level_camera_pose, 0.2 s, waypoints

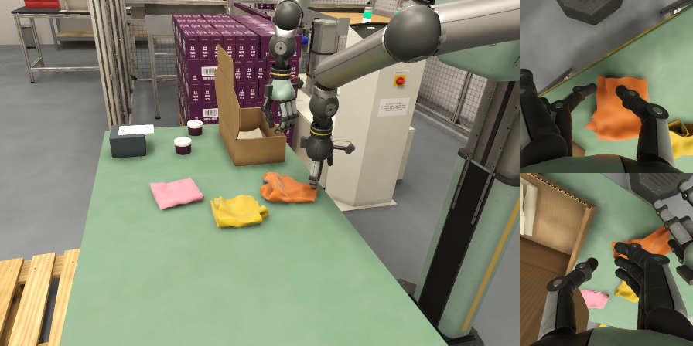R 70 427 1091, -1 100 -1, 71 0 -70, 24, tips 0 -22 145, 23 21 147, 0 20 147, -23 21 147. L 188 546 967, 3 100 4, -33 5 -94, 27, tips 0 23 144, 23 -100 131, 0 -22 147, -23 -96 135. Base. Camera 587, 2 48 88, 100 -4 0
R518607523499600499571500430024t500500500i500500500m500500500r500500500 L547637492503600504467505406027t500500500i500500500m500500500r500500500 B500500500

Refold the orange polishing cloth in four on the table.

L547638492504600506468507405026t500499501i500497498m500502500r500496497
